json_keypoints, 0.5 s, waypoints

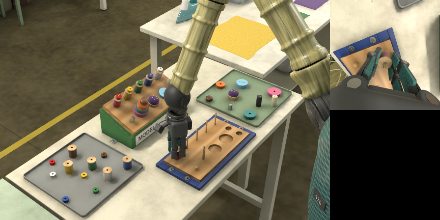R 469 -475 60, -1 0 -100, 2 -100 0, 29. Base. Camera 794 785 1204, -18 -78 -60, -98 22 0
{"arm": {"points": [470.3, -474.4, 179.6, 469.1, -450.2, 59.6, 469.9, -498.9, 59.6]}, "base": [0.0, 0.0, 0.000]}

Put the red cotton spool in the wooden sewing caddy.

{"arm": {"points": [470.1, -473.8, 179.2, 468.7, -441.9, 59.2, 469.7, -505.8, 59.2]}}
